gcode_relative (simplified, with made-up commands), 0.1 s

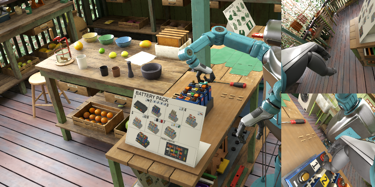R 417 -272 1042, 0 1 -100, -93 36 0, 7, tips 17 31 106, 18 63 108, 6 43 74. L 449 432 1195, 0 0 -100, -100 -1 0, 43, tips 15 -18 125, 21 -76 126, 5 -76 126. Base. Camera 882 1382 2036, -4 -86 -51, -98 12 -12

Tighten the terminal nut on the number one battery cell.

T1 G91 G1 X0.0 Y0.5 Z-5.6 A-0.3 B-0.2 C0.6 S7.1
